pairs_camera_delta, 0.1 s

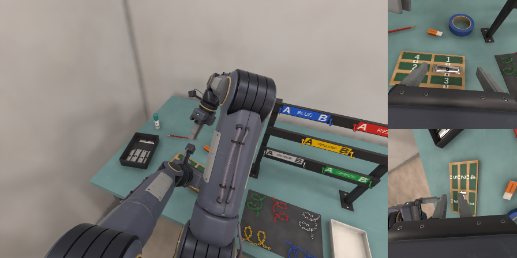R -2 28 766, -41 83 38, 48 -15 86, 22. L 23 159 727, 43 12 89, 81 39 -44, 103. Camera 720, 0 -75 -66

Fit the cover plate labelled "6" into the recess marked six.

done
